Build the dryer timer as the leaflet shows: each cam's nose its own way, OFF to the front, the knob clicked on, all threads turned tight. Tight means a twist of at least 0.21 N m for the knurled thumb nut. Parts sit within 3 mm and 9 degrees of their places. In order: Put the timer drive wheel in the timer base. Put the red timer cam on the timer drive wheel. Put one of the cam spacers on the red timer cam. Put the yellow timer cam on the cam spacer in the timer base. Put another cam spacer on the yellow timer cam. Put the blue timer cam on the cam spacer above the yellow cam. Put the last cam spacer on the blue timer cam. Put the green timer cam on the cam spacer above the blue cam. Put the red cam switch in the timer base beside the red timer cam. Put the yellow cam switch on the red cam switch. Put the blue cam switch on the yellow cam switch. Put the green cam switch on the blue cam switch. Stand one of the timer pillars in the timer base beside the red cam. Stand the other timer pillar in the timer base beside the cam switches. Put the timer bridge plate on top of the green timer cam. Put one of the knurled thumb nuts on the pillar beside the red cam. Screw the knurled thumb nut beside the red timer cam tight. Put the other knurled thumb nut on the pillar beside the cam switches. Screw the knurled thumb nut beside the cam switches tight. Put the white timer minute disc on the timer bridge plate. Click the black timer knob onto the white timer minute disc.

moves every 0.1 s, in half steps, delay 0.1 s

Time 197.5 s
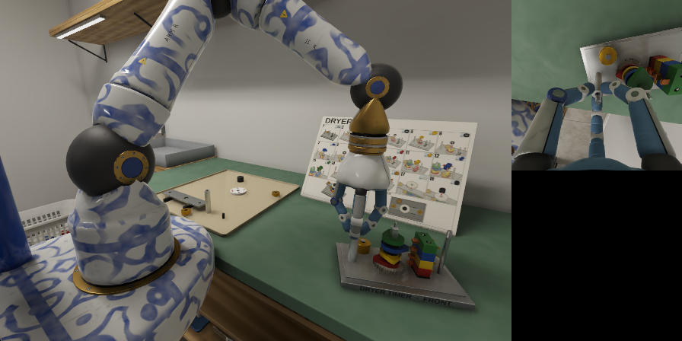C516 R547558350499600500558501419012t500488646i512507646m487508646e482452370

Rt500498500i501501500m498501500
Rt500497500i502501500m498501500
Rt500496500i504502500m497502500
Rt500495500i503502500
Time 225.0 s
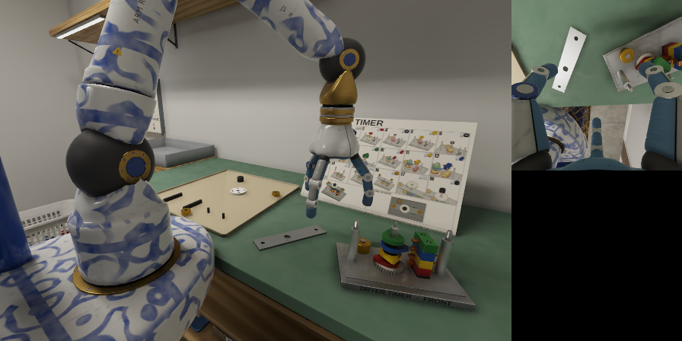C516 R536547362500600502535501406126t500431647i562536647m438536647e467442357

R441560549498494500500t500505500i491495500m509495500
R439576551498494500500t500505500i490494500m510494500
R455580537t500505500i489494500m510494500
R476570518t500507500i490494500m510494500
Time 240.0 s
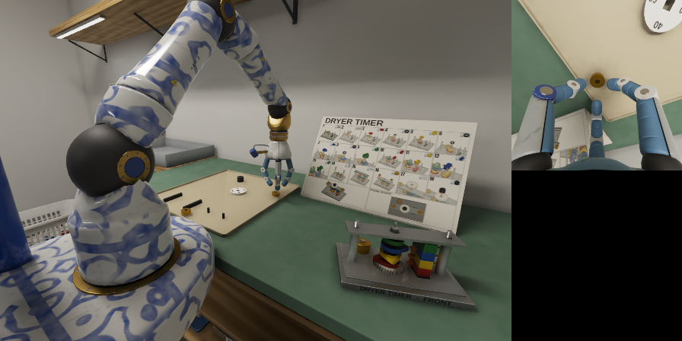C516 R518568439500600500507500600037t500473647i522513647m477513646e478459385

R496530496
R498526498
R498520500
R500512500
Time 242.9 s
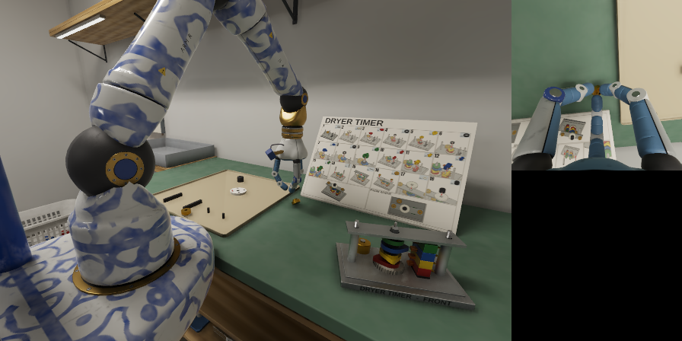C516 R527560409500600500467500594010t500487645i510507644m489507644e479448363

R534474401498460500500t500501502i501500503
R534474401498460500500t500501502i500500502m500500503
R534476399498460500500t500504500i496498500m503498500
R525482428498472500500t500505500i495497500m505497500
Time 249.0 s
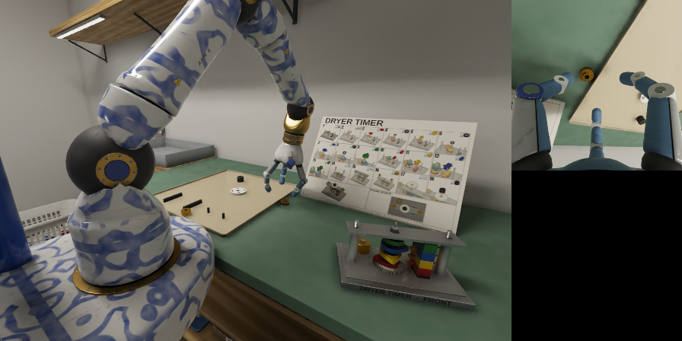C516 R521566426484598511420480557076t500454647i540523647m460523647e490455368

R498526502
R498534502
R498534500
R494524502
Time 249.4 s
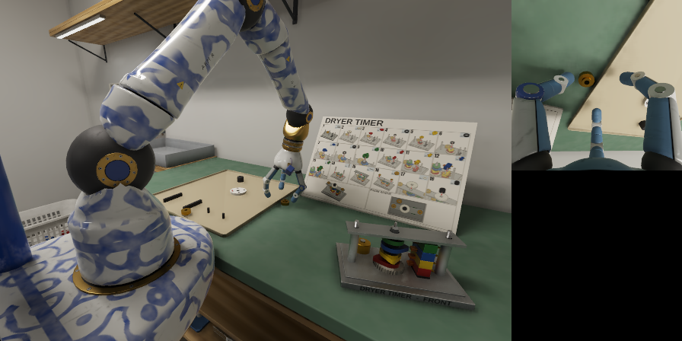C516 R520572426484598511420480557076t500454647i540523647m460523647e492457369

R492510506502500500500
R490502506
R490500506
R490500508
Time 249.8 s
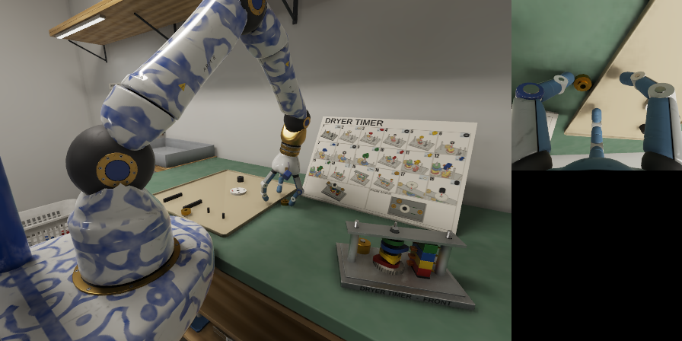C516 R519574427484598512420480557076t500454647i540523647m460523647e493459370

R490500508
hold
hold
hold
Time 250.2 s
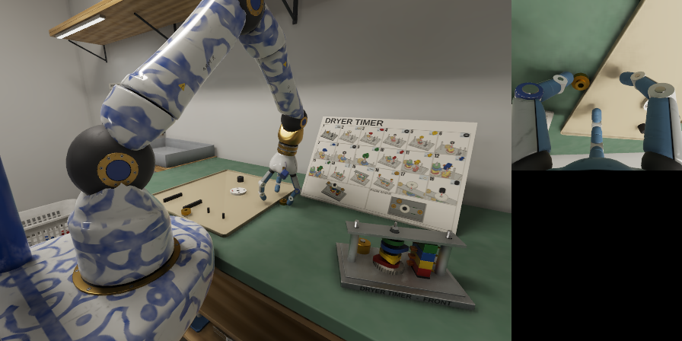C516 R517574429484598512420480557077t500453647i540523647m460523647e492458371

R498500500t500501499
R496500502
hold
R498500502t500502500
Rt500503500
hold
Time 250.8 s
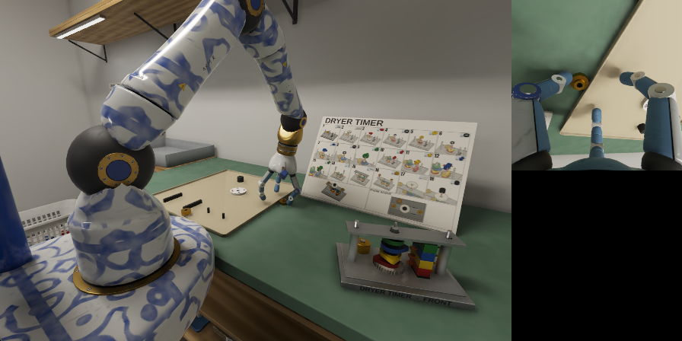C516 R517574429484598512420480557078t500451646i540523647m460523647e492458371

Rt500504500
R498498500
R496498502t500505500
R494494504
R494490504t500506500
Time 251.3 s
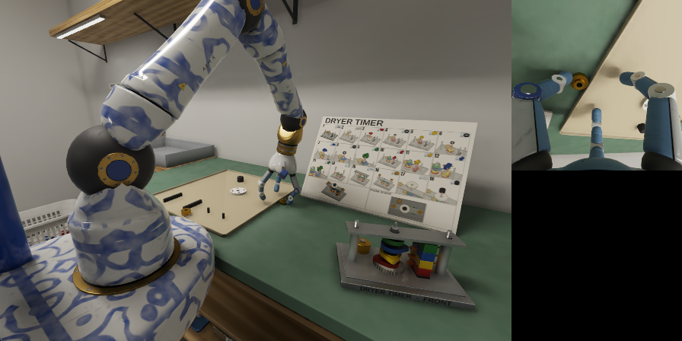C516 R517574429484598512420480557078t500451647i540523647m460523647e492458371

R492488504
R492486504t500507500
R492486506
R490486508
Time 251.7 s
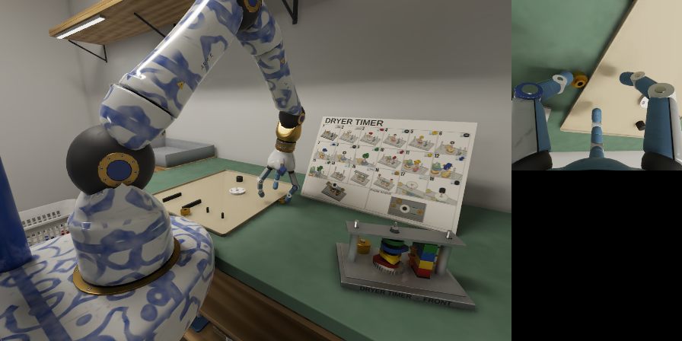C516 R516571430484598512420480557077t500453647i540523647m460523647e490457371

R486488510
R486490510t500504499
R486492508
R486494510t500503499
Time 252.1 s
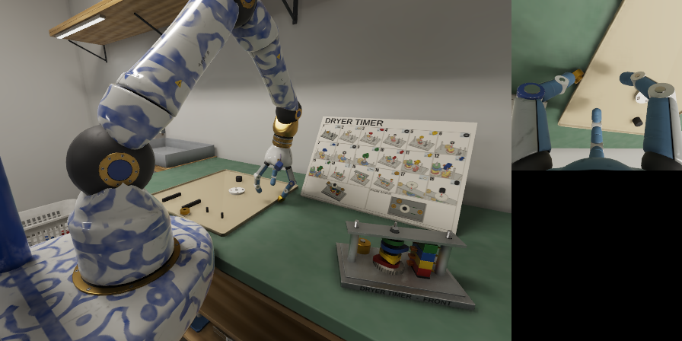C516 R513568432484598512420480557076t500455647i540523647m460523647e488455371

R486494510t500502500
R486496510t500502500
R484498512t500501500
R484498512
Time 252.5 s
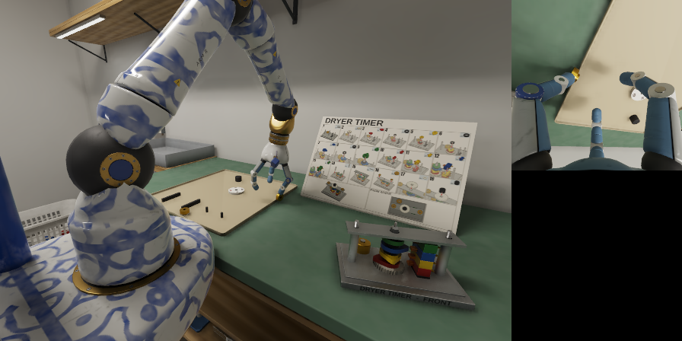C516 R510567433484598511420481557076t500455646i540523647m460523647e486455371

R490488508t500501500
R496476504
R500466500t500499500
R500468498t500498500
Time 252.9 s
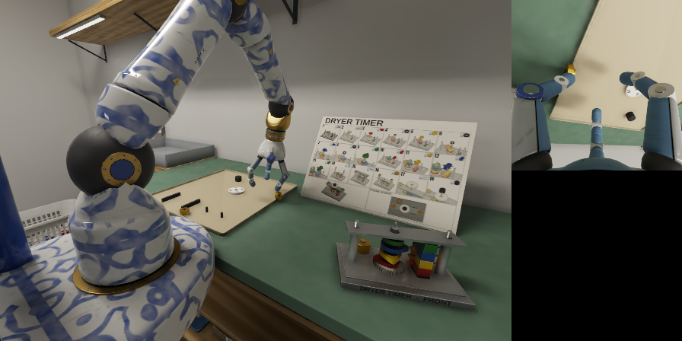C516 R508564435484598512420480557075t500456646i540523647m460523647e485454371

R500480500
hold
hold
hold
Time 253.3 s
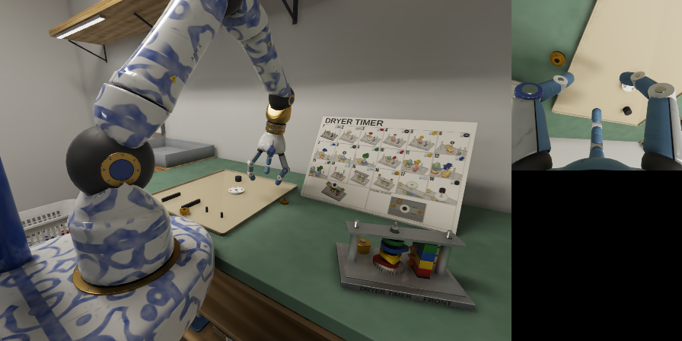C516 R508559435484598512420480557076t500454646i540523647m460523647e483452369

R510506494
R522512488
R538520479
R548528473
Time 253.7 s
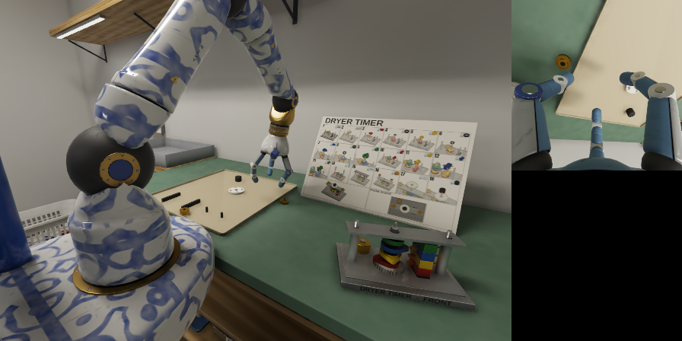C516 R512561433484598512420480557076t500454646i540523647m460523647e485453369

R544534477500498500500
R530538485e520518512
R514538492e512516514
R504536498e512514512
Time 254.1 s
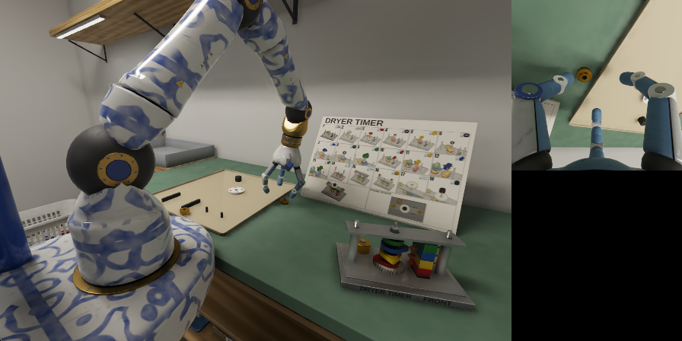C516 R520569429483598512420479556076t500454646i540523647m460523647e491457370

R500528498e510512508
R500518500
R500508500
hold
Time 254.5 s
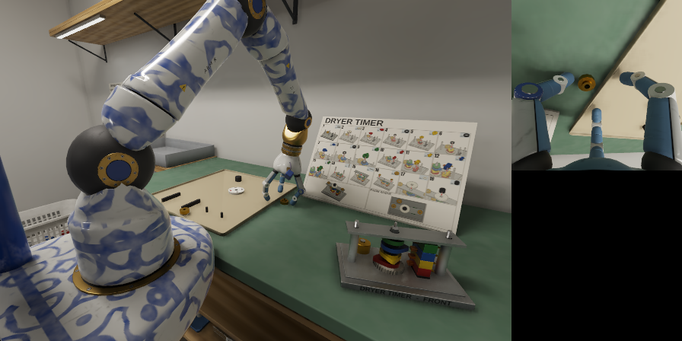C516 R520574429484598512420480556076t500454646i540523647m460523647e493460372

hold
R496500502500500500500t500499501
R492500506
R488500508t500499501
R488500506
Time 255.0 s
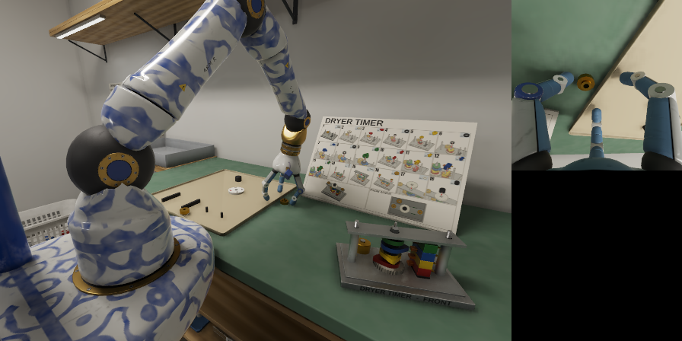C516 R519574429484598511420481556077t500453647i540523647m460523647e492459372

R490500506
R490502508t500501500
R490502508
R492502506
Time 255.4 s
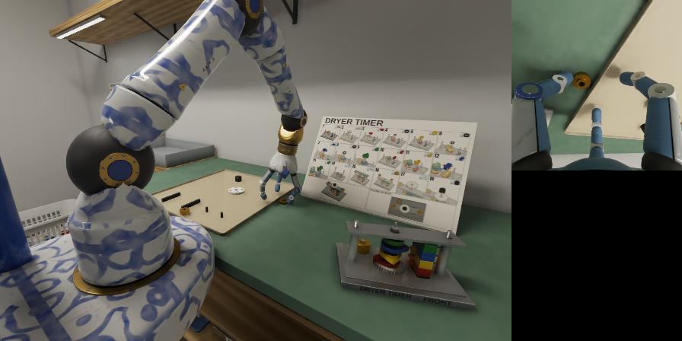C516 R517574430484598511420481556078t500452647i540523647m460523647e491459373

R494502502t500502500
hold
hold
Rt500502499
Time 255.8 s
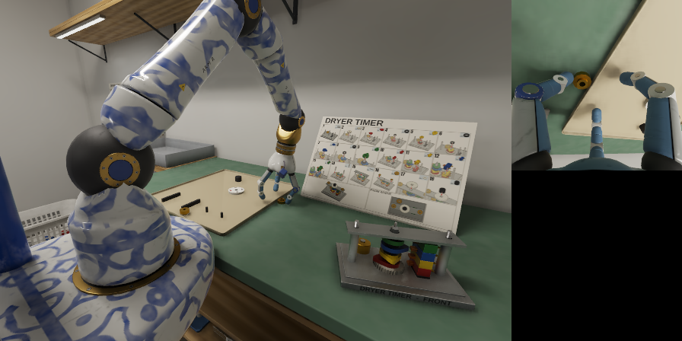C516 R516574431484598511420481556077t500453647i540523647m460523647e491459373

hold
R498500500
R496498500
R494498500
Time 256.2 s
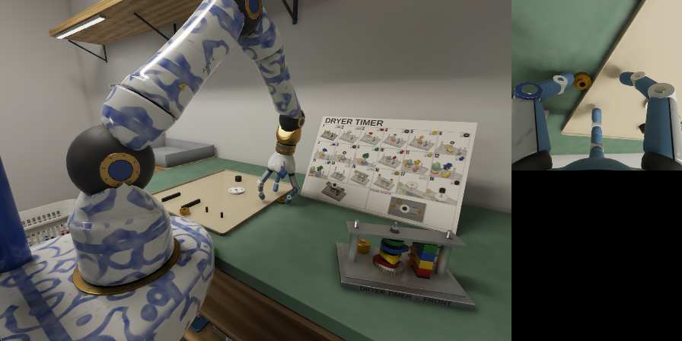C516 R516574431484598511420480556077t500454646i540523647m460523647e491459373

Rt500501500
R496500500
hold
hold
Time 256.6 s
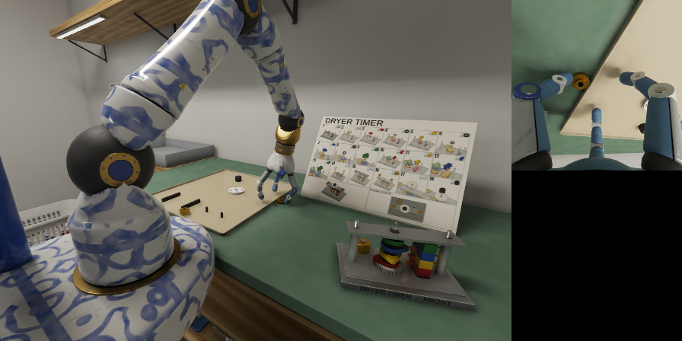C516 R515574431484598511420480556078t500452646i540523647m460523647e491459373

Rt500503500
hold
R498496502t500504501
R496492502
R496488502
R494488504t500505500
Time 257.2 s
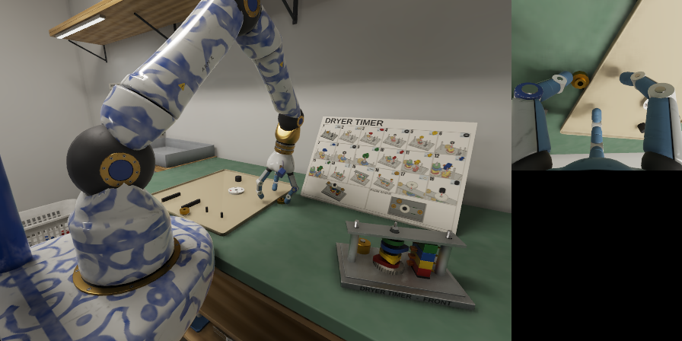C516 R515573431484598511420480556078t500452647i540523647m460523647e490458373

R494488504t500506499
R494490504
R492490504
R490490506t500506499
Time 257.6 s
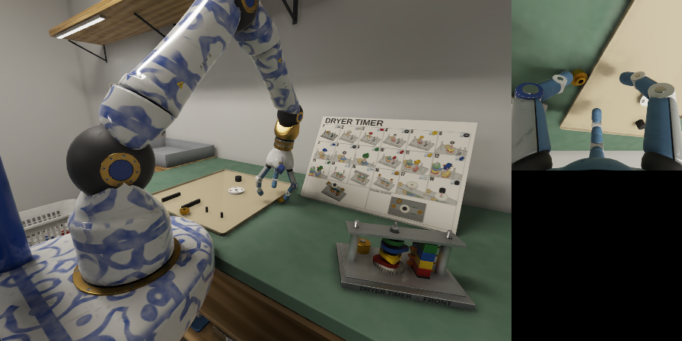C516 R515571432484598511420481556077t500453647i540523647m460523647e489457372

R490492506
R490494506
R490494506
R492496506
